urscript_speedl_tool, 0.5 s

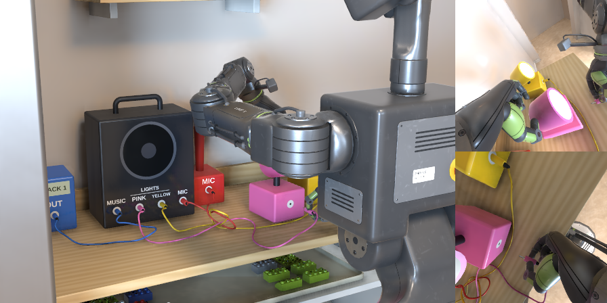R 196 584 1624, -87 46 -14, 42 87 27, 0, tips 18 34 107, 19 54 109, 7 45 63, -10 43 55, -22 42 51. L 119 440 1766, 1 100 -5, -77 -2 -64, 29, tips 16 -17 107, 16 -77 108, 6 -44 74, -10 -40 66, -22 -39 60. Base. Camera 627, 0 25 97, 100 0 0

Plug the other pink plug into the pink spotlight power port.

speedl(in_tool([-0.001, -0.001, 0.000, 0.00, 0.00, 0.00]), a=5) # right
rq_move(255) # right
set_thumb([0.000, 0.000, 0.000]) # right
set_index([0.000, 0.000, 0.000]) # right
set_middle([0.000, 0.000, 0.000]) # right
set_ring([0.000, 0.000, 0.000]) # right
set_little([0.000, 0.000, 0.000]) # right
speedl(in_tool([-0.002, 0.000, 0.051, -0.01, 0.00, 0.04]), a=5) # left
rq_move(178) # left
set_thumb([0.000, 0.000, 0.000]) # left
set_index([0.000, 0.000, 0.000]) # left
set_middle([0.000, 0.000, 0.000]) # left
set_ring([0.000, 0.000, 0.000]) # left
set_little([0.000, 0.000, 0.000]) # left
set_base([0.000, 0.000, 0.000])
